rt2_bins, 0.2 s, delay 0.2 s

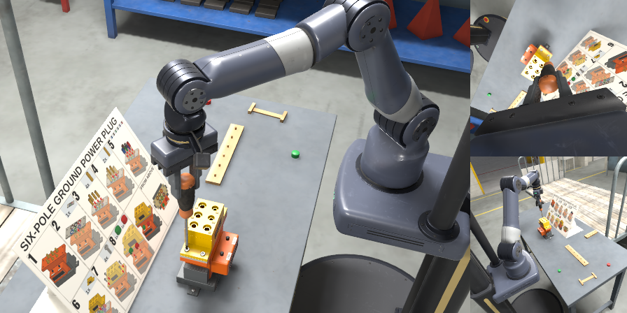R 444 394 1128, 0 0 -100, 57 82 0, 31. Base. Camera 187 1100 1893, 17 -72 -68, -96 -27 4

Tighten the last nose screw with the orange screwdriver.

0 128 129 128 127 130 36 206 128 128 128
